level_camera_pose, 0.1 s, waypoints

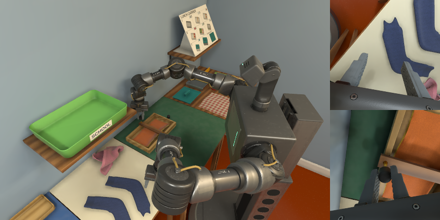R -169 893 1054, 0 100 0, 100 1 -7, 20. L -56 850 521, -24 97 1, -97 -24 5, 60. Base. Camera 991, 0 62 79, 100 1 0
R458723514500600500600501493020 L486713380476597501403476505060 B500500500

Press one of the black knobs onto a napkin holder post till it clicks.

R458730514500600500600500493002 L486713380475597501403475505060
